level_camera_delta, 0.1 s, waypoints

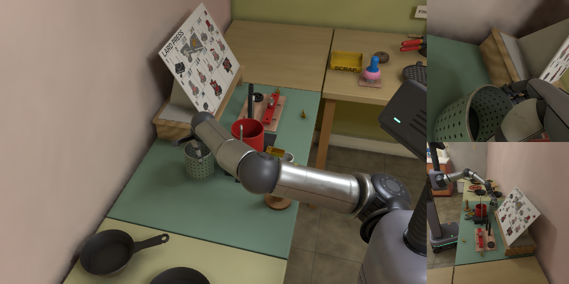R -92 847 961, 0 100 0, -22 0 98, 81, tips 13 -12 102, 18 93 103, 3 90 105, -10 89 102. Base. Camera 943, -3 65 76, 100 5 0

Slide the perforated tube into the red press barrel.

R500500500500500500495t500514503i500492502m500497500r500497500 B500500500
